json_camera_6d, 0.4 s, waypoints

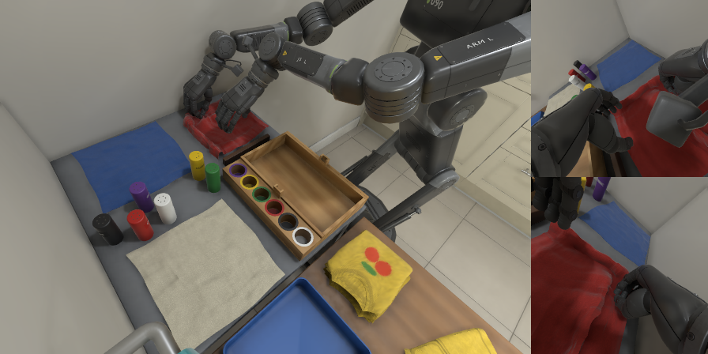R -210 -212 905, -7 61 79, -76 48 -44, 0, tips 16 48 120, 21 59 124, 4 58 123, -13 58 122, -27 61 110. L -93 -171 796, -15 52 84, 80 -44 41, 60, tips 15 -9 125, 21 -84 125, 4 -84 125, -13 -85 122, -27 -87 109. Base. Camera 608, 8 -62 -78
{"right": {"position": [-0.210, -0.212, 0.905], "rotation": [0.645, 0.629, -0.434, -0.761, 0.480, -0.436], "gripper": 0.000, "thumb": [0.016, 0.048, 0.120], "index": [0.021, 0.059, 0.124], "middle": [0.004, 0.058, 0.123], "ring": [-0.013, 0.058, 0.122], "little": [-0.027, 0.061, 0.110]}, "left": {"position": [-0.093, -0.171, 0.796], "rotation": [-0.578, -0.737, 0.350, 0.803, -0.436, 0.407], "gripper": 0.060, "thumb": [0.015, -0.009, 0.125], "index": [0.021, -0.084, 0.125], "middle": [0.004, -0.084, 0.125], "ring": [-0.013, -0.085, 0.122], "little": [-0.027, -0.087, 0.109]}, "base": [0.000, 0.000, 0.000]}

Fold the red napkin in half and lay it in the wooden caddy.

{"right": {"position": [-0.210, -0.212, 0.905], "rotation": [0.646, 0.629, -0.434, -0.761, 0.480, -0.436], "gripper": 0.000, "thumb": [0.019, 0.068, 0.109], "index": [0.020, 0.043, 0.119], "middle": [0.004, 0.053, 0.122], "ring": [-0.013, 0.056, 0.122], "little": [-0.027, 0.059, 0.110]}, "left": {"position": [-0.092, -0.171, 0.796], "rotation": [-0.578, -0.737, 0.350, 0.803, -0.436, 0.407], "gripper": 0.060, "thumb": [0.015, -0.009, 0.124], "index": [0.021, -0.085, 0.125], "middle": [0.004, -0.084, 0.125], "ring": [-0.013, -0.084, 0.122], "little": [-0.027, -0.087, 0.109]}, "base": [0.000, 0.000, 0.000]}
